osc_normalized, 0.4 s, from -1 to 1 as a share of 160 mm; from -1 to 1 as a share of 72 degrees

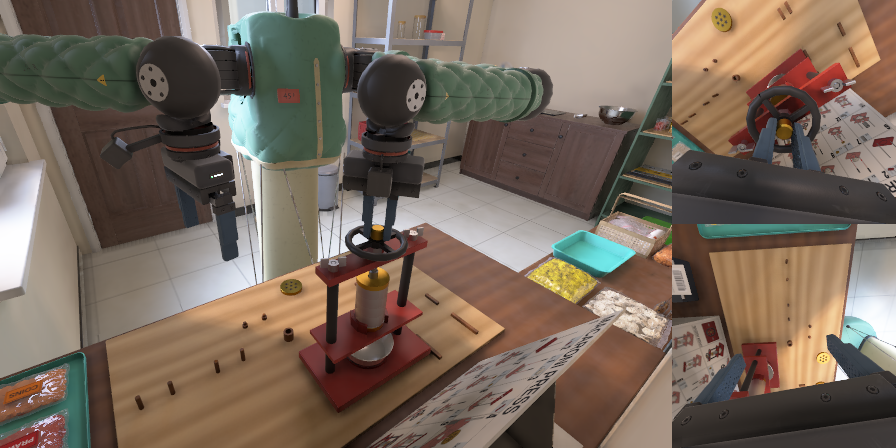R 753 -320 315, 0 0 -100, -92 -40 0, 110. L 803 -69 303, 0 0 -100, 59 81 0, 21. Base. Camera 1212 -306 571, -81 33 -49, 36 93 3

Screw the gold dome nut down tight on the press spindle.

[-0.002, 0.001, 0.003, 0.000, 0.000, 0.000, -1.00, 0.000, 0.004, 0.003, -0.004, 0.003, -0.109, 0.35, 0.000, 0.000, 0.000]
